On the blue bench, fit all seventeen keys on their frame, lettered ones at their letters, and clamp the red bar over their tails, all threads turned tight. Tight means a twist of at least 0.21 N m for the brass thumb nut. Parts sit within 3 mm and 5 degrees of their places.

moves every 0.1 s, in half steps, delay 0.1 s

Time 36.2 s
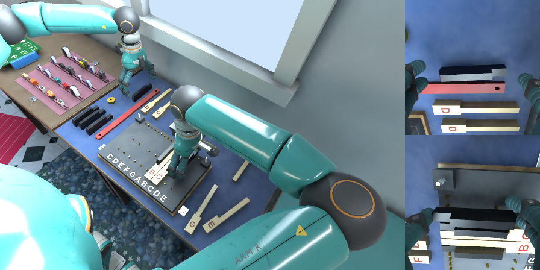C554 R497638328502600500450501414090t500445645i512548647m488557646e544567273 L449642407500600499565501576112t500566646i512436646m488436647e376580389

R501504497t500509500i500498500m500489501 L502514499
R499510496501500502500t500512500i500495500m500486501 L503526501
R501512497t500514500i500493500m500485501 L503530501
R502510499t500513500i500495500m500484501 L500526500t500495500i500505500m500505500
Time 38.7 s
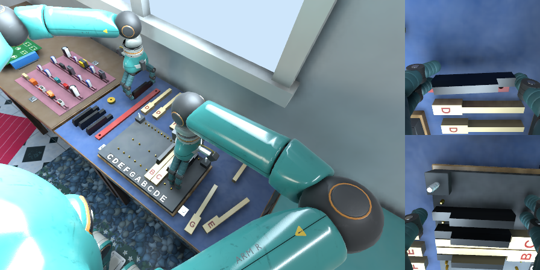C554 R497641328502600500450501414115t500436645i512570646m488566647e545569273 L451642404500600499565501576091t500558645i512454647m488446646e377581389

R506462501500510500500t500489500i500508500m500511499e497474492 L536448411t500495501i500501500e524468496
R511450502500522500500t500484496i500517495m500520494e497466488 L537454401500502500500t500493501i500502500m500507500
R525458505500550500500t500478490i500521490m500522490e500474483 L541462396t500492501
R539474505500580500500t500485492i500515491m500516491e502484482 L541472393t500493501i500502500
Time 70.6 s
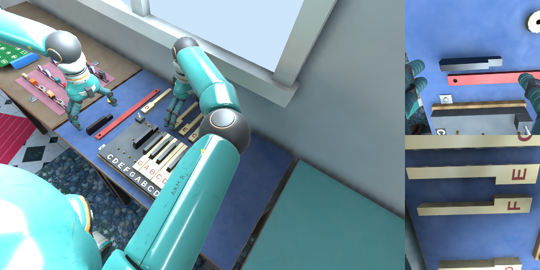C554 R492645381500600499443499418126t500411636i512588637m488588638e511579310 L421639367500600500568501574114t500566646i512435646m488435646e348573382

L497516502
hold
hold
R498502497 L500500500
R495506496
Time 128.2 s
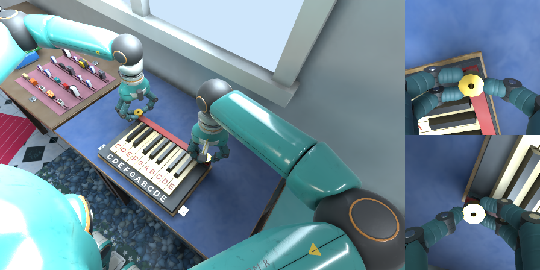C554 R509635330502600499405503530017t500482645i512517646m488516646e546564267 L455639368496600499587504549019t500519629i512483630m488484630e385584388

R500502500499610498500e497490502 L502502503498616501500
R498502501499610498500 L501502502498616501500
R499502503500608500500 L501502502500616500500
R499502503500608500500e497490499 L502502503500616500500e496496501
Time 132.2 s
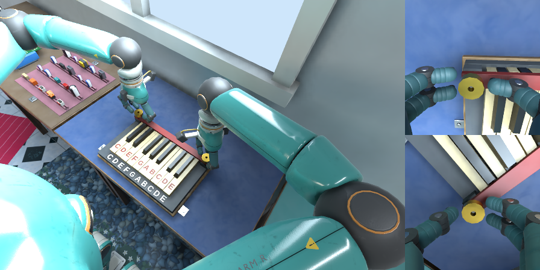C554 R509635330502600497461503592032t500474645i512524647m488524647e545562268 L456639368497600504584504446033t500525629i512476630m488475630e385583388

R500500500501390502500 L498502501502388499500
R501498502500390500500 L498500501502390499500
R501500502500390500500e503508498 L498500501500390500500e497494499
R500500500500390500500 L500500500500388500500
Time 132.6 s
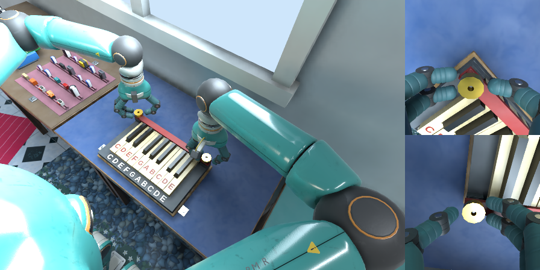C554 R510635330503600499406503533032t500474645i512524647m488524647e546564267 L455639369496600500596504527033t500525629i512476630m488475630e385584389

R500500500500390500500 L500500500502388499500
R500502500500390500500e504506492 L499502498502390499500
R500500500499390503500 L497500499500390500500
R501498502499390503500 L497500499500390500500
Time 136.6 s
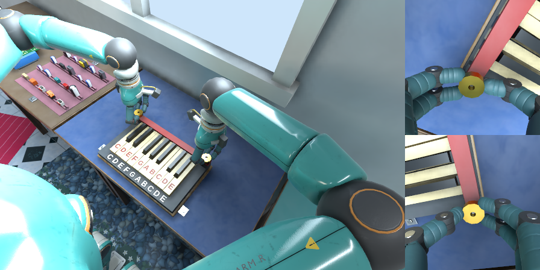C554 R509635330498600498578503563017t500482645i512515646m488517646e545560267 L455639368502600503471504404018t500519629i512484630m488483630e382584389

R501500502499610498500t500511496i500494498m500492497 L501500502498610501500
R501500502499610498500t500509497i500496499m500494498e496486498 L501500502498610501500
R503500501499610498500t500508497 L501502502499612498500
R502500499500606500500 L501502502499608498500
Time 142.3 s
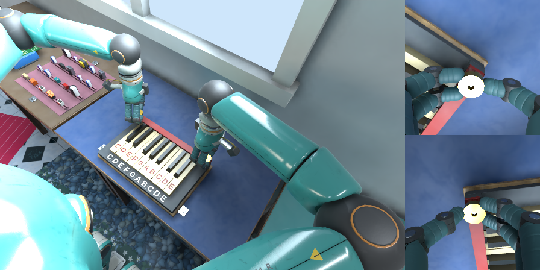C554 R510635330502600501427502431018t500482645i512517646m488518647e547567266 L455639368498600496519504598017t500518629i512483630m488484630e383584389

R498500501499610498500t500511496i500493498m500488496e494490509 L501500502500610500500t500496499i500505499m500504499
R498500501502610499500t500513495i500492497 L501500502500610500500t500497499i500504499
R498500501502610499500m500487496 L501500502500610500500
R499500503499610498500m500488496e496490505 L501502502498612501500m500504498e504494499
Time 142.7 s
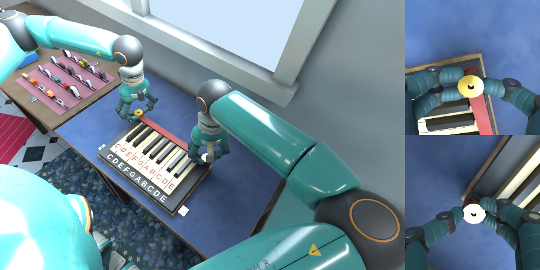C554 R510635330503600500400503507018t500482645i512516646m488518647e546565267 L455639368496600499585504552018t500518629i512483631m488484630e385584388

R499500503499610498500 L501502502498612501500
R499500503500610500500 L501502502500610500500t500497499
R501498502500610500500e495490503 L501502502500610500500
R502500503499610498500 L501500502498610501500
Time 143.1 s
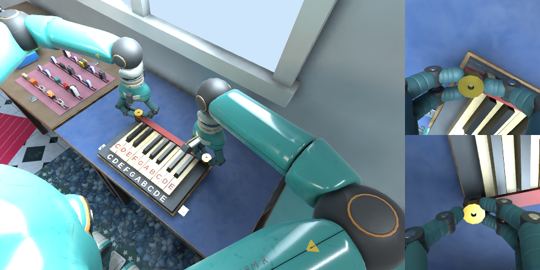C554 R509635330502600498438503578018t500482645i512516645m488518647e546564268 L455639368496600503596504471018t500518629i512483631m488484630e385584388

R502500503499612498500 L501500502498610501500m500503498
R502498503502610499500e498488497 L501502502500610500500t500497499
R502500503502610499500 L501502502500610500500i500503499
R502500503499612498500 L501502502498612501500
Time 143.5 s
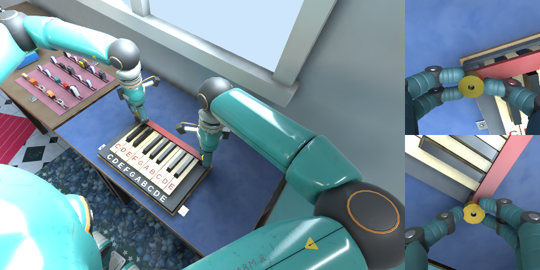C554 R509635330500600497516503599018t500482645i512516645m488518647e545561268 L455639368499600505543505410018t500519629i512483631m488484630e384584389

R504500502499612498500e498488497 L501502502498612501500e488496501
R503500501500610500500 L501502502498610501500m500504499
R503500501500610500500 L503502501498610501500
R503500501499610498500e497484495 L503502501498610501500
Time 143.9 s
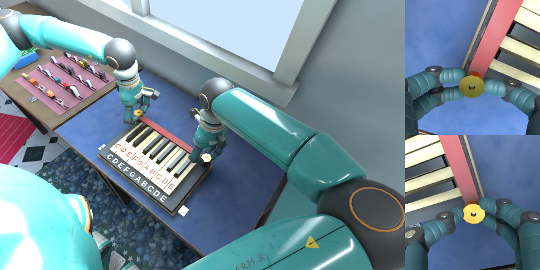C554 R509635330498600498584502554018t500482645i512516645m488518647e545559267 L455639368503600504461504408018t500519629i512484631m488484630e382584389

R503500501499610498500t500509497i500497499m500492497 L500502500497612499500
R503500501500610500500t500510496i500496499m500491497 L500502500497610499500
R503500501500606500500t500509497i500497499m500492497e497486495 L500502500500606500500e497496499
R502500499499584498500t500510496i500496499m500491497 L500502500500586500500m500502499
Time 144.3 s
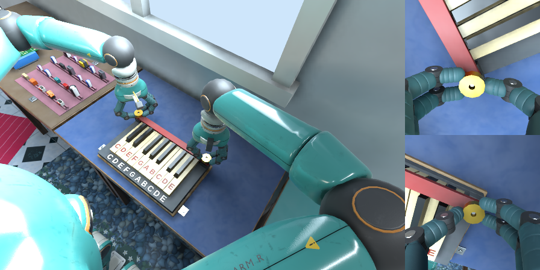C554 R509635331498600500597502475018t500481645i512516645m488518647e544557267 L455639368504600500406504466018t500519629i512484631m488485630e380585389

R502500499499558498500t500512496i500495499m500490497 L500502500500560500500t500497499i500502499
R502500499500532500500t500510496i500496499m500491497 L500502500500532500500
Rt500512496i500495499m500490497
Rt500510496i500496499m500491497
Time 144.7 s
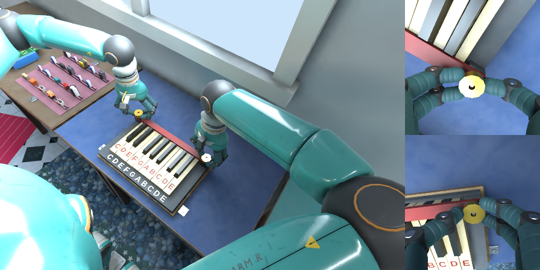C554 R509635331498600501575502434018t500481645i512516646m488518647e543555266 L455640368504600498401505513018t500519629i512484631m488484630e380584389

Rt500511496i500495499m500490497
Rt500509497i500496499m500492498 Li500502499
R502500499500504500500t500503499i500499499m500497499 L502500499500504500500t500499500i500501500m500501500
R500500500500502500500t500499500i500501500m500501500 Lt500501500i500499500m500499500
R500500500500482500500t500498500i500503500m500502500 L502502499500482500500t500502500i500498500m500498500
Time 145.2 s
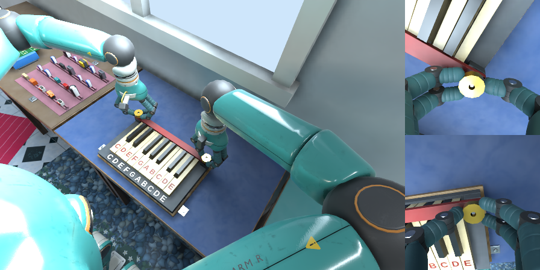C554 R509635331498600501574502433019t500481645i512516646m488518647e543555266 L455639368504600498401505515018t500519629i512483631m488484630e380584389

R500500500500458500500t500497500i500504500m500504500 L500502500500456500500t500503500i500496500m500496500
R500500500500428500500t500496500i500504500m500505500e501504502 L500500500500426500500t500505501i500495500m500495500
R499500498500402500500t500495500i500505501 L502500499500402500500t500506501i500494500m500493500
R499500498501392502500t500497500m500503500 L502500499500392500500t500504500
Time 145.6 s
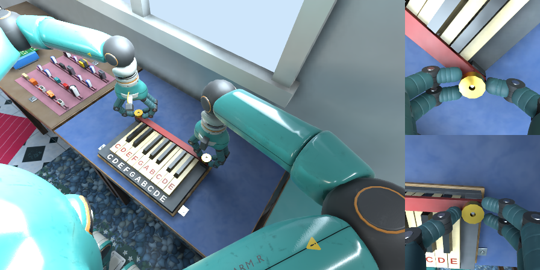C554 R509635331498600501591502459026t500477646i512520646m488521647e544556266 L455640368505600499402504483025t500523630i512480631m488481630e380584389

R500500500499388503500i500503501e504512502 L502500499500388500500t500501499
R500500500500390500500i500502500 L503500501502390499500
R497500499500390500500 L501500502502390499500e509492499
R499500498500390500500 L501500502500390500500
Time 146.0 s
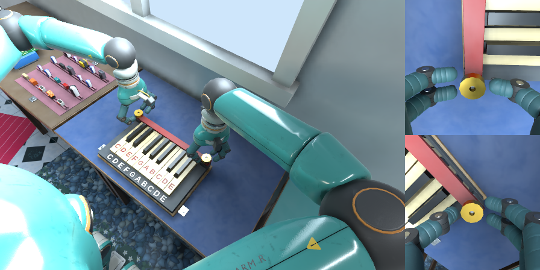C554 R509635330498600499592502539032t500474646i512523647m488524647e544559267 L456640368504600503446504416033t500526629i512476631m488476630e381585389

R500500500501390502500e501506502 L501498502500388500500
R500502500499390503500 L500500500500388500500
R500500500500390500500 L500500500502390499500
R502498499500390500500 L499500503502390499500
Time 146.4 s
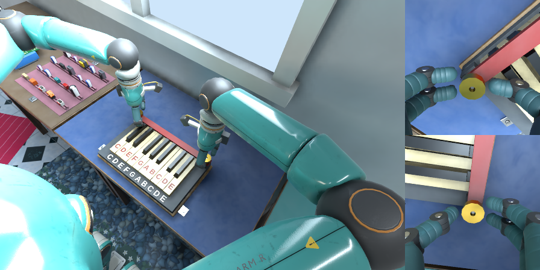C554 R509635330499600497533503594033t500474646i512524647m488524647e545561268 L456640368500600504526504404033t500526629i512476631m488475630e383584389

R502500499501390502500e502506499 L499500503500388500500e504496499
R501500502501390502500 L500500500500388500500
R500500500500390500500 L500500500502390499500
R500502500500390500500e503508498 L498500501500390500500
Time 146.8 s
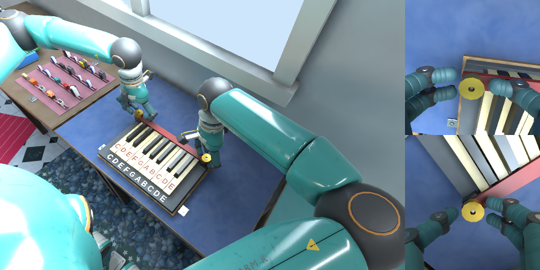C554 R509635330502600498452503588033t500474646i512524647m488524647e545563268 L455640369497600503590504456033t500526629i512476631m488475630e385584388

R500500500500388500500 L498500501500388500500
R502500499498390501500 L500500500500390500500
R502500499499390503500e504506495 L500502500500390500500e496496501
R501500502501390502500 L498500501503388501500
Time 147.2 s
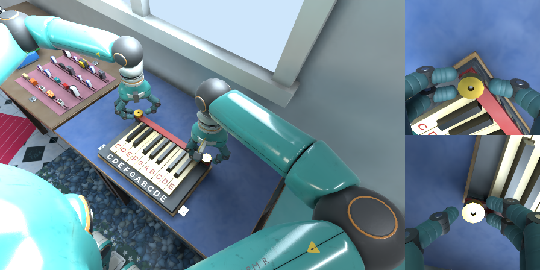C554 R509635330503600499403503524033t500474646i512524647m488524647e546565267 L455640369496600499593504536033t500526629i512476631m488475630e385585388

R501500502500390500500 L497498499503388501500
R500500500500390500500e501508494 L499500498500388500500
R498500501501390502500 L500500500500388500500
R498500501501390502500e503506498 L500500500502390499500
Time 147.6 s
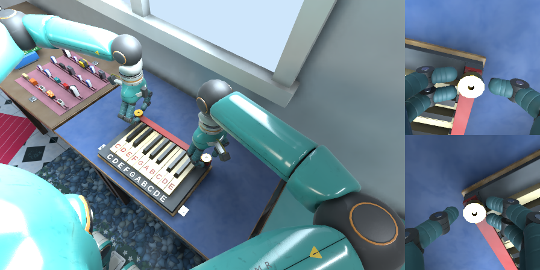C554 R510635330502600501417503444033t500474646i512524647m488524647e547567266 L455640368497600497534504594033t500526629i512476631m488475630e383584389

R500500500500390500500 L499502498502390499500
R501500502500390500500e503502498 L499500498500390500500
R500500500501394502500t500505500i500496500m500495500 L499500498500394500500t500494500i500504500m500504500e491492501
R498500501501414502500i500495500m500494500 L500500500502414499500t500493500i500505500m500505500
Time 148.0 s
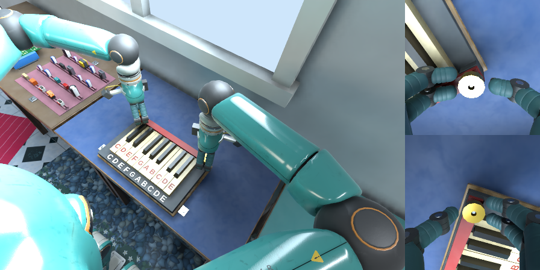C554 R510635330501600502486502401033t500474646i512524647m488524647e547568266 L455640368501600496454504588033t500526629i512476631m488475630e381584389

R500500500500440500500t500506500i500495500 L500500500502440499500i500505500
R500500500500468500500t500505500i500495500m500495500 L500500500500468500500i500505500m500505500
R500500500t500506498i500495499m500495498 Lt500503500i500501500m500500501
Rt500512495i500492497m500490496 Lt500499498i500502498m500502499
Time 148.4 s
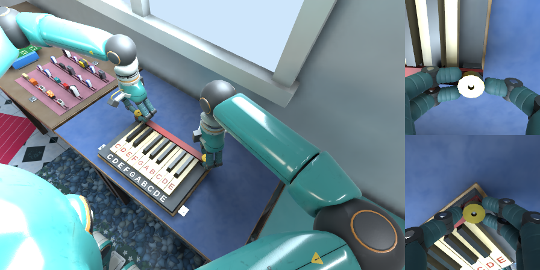C554 R509635331499600502533502406022t500480646i512519647m488519647e548569265 L455640368503600497418504557022t500520630i512481631m488480630e380583389

Rt500512495i500491497m500490496 Lt500493496i500506497m500506497
R500500500500504500500 L500500500500504500500t500485492i500512494m500512494
R500500500500522500500 L500498500500522500500
R500498500500544500500t500511496m500490497 L502498499500544500500t500488494i500511495m500510496
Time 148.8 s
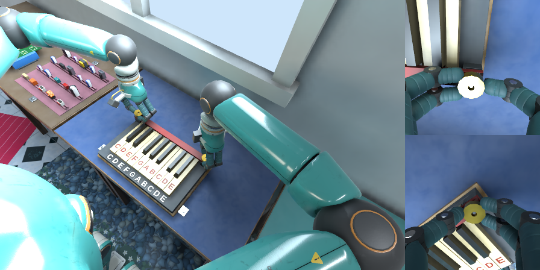C554 R509635331499600502532502405018t500482645i512517646m488518646e548570265 L455640368502600497418504558019t500519628i512483629m488483629e380583389

R502498499499574498500t500512496e498488501 L500498500500574500500t500489495i500511496m500509497
R502500499499598498500 L500498500498598501500t500490495i500510496m500508497
R500500500500606500500 L500498500498608501500t500492496i500508497m500506498
R499500498500608500500e497490502 L500500500498610501500t500494497i500507497m500505498
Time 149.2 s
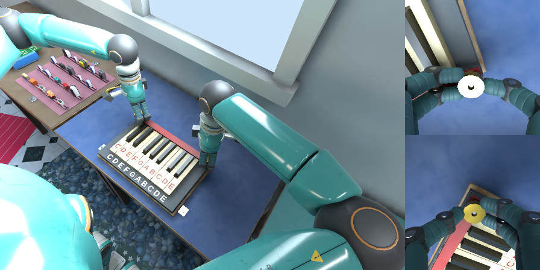C554 R510635331501600502481502402018t500482645i512517646m488518646e547568266 L455640368500600496458504591018t500519629i512483630m488484630e381583389

R499500498499610498500 L501500502500612500500m500504498
R499500498499610498500 L501500502500610500500
R500500500499610498500t500510496m500491497e496490505 L501500502500610500500t500495497i500506497
R498500501500610500500 L499500503498610501500m500504498
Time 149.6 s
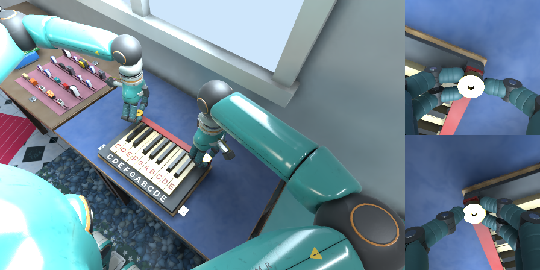C554 R510635330502600501415502448018t500482645i512517646m488518646e547567266 L455640368497600497539504592019t500519629i512483630m488483630e384584389

R498500501502610499500 L499500503498610501500t500495498e504494499
R498500501499610498500 L501500502500610500500
R498500501499610498500t500511496e494488506 L501500502500612500500
R499500503500610500500 L501500502498610501500
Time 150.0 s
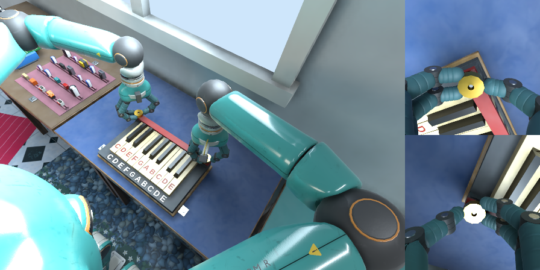C554 R510635330503600499404503528018t500482645i512517646m488517646e546565267 L455640368496600500595504532019t500519629i512483630m488483630e385584388

R501500502500610500500m500491497 L501500502498610501500
R501500502499610498500 L502500503500612500500
R499500503499610498500e495488503 L501500502499610498500
R501500502501610497500 L501500502498610501500e491494501
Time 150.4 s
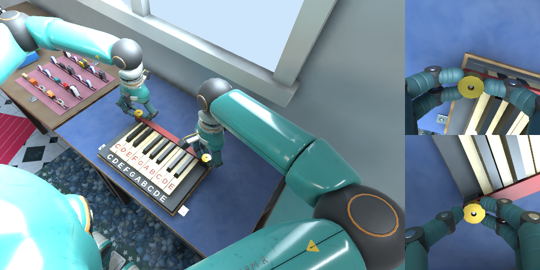C554 R509635330501600497455503589018t500482645i512517646m488517646e546564268 L455640368497600503587504451019t500519629i512483630m488483630e385585388

R502500503501610497500 L502500503498610501500
R502500503500610500500 L502500503500610500500
R502500503500612500500 L501500502500610500500
R502500503500612500500e498490497 L501500502500612500500
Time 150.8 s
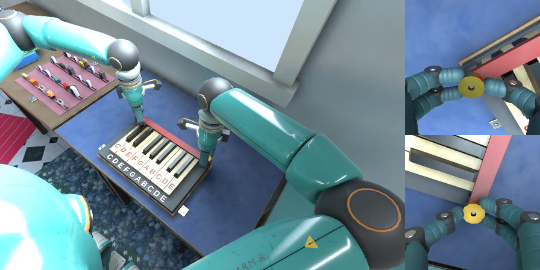C554 R509635330500600497536503593018t500481645i512516646m488517646e545561268 L455640368500600504523504403019t500520629i512483630m488483630e383584388

R503500501499610498500 L503500501497612499500
R503500501499610498500 L503500501498610501500
R503500501500610500500e497486495 L501500502498610501500e493494500
R503500501500610500500 L501500502500610500500
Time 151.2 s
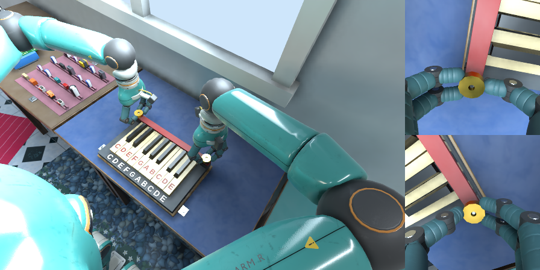C554 R509635330498600498593502536018t500481645i512516646m488517646e545559267 L455640368503600503443504418019t500520629i512483630m488484630e381585389

R503500501499610498500t500511496i500494498m500492498 L503500501499610498500
R503500501499606498500e496486498 L503500501498608501500
R503500501499584498500 L502500499498586501500
R502500499500560500500 L502500499500560500500
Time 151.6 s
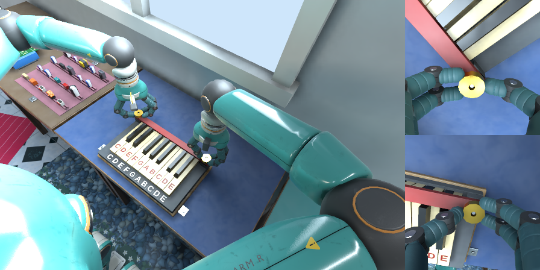C554 R509635331498600501590502457018t500481645i512516646m488517647e544556266 L455640368504600499401504486019t500520629i512483630m488484630e380584389

R502500499500532500500t500510496i500495498m500492497 L502500499500532500500
Rm500493497
hold
Rm500493498
